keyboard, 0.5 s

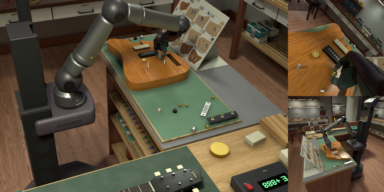R 99 903 1605, -1 100 0, -60 0 80, 7, tips 14 30 124, 15 61 126, 7 43 69, -9 40 61, -21 40 55. Base. Camera 1831, 1 58 81, 100 -2 0

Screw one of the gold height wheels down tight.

> e52 x7 index 0 -1 -1 middle 0 1 -5 ring 0 1 -2 little -1 1 -3
